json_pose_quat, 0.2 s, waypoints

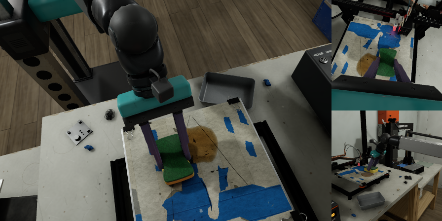R 305 -862 126, 3 -50 -87, -100 -7 0, 49. Camera 307 -1021 594, 2 51 -86, 97 -23 -11
{"arm": {"position": [0.305, -0.862, 0.126], "rotation": [0.176, 0.706, -0.660, 0.189], "gripper": 0.049}}

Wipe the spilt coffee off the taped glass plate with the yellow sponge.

{"arm": {"position": [0.308, -0.863, 0.124], "rotation": [0.176, 0.706, -0.660, 0.187], "gripper": 0.047}}
